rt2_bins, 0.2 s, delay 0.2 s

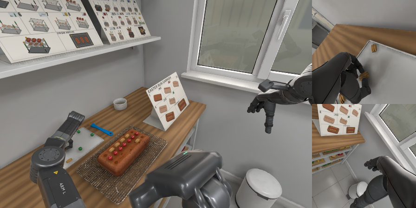R 423 -276 350, 0 0 -100, 100 0 0, 96, tips 15 -12 123, 21 106 124, 4 106 125, -13 107 122, -28 104 102. L 529 622 9, -1 0 -100, 56 -83 0, 5, tips 18 -32 106, 18 -62 107, 6 -44 67, -10 -40 60, -21 -40 54. Base. Camera -32 73 679, 85 5 -52, 5 -100 0

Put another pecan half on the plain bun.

0 128 128 128 128 128 128 0 128 128 128 128 128 128 128 128 128 128 128 128 128 128 128 127 100 149 132 129 109 255 128 128 128 128 128 128 128 128 128 128 128 128 128 127 128 128 128 128
